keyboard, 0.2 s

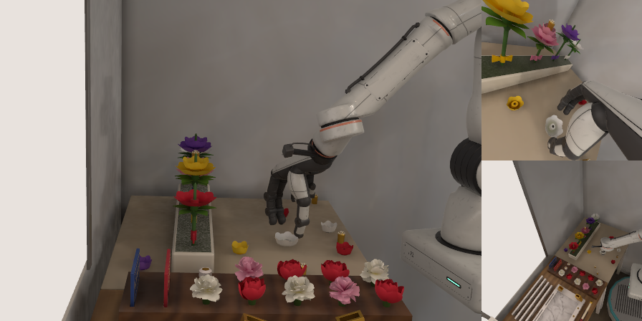R 132 498 1430, 0 100 0, -47 0 88, 69, tips 21 21 177, 34 112 178, 9 112 178, -14 57 94, -30 56 84. Base. Camera 553, 1 24 97, 100 -5 0

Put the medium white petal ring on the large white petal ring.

> d1 f11
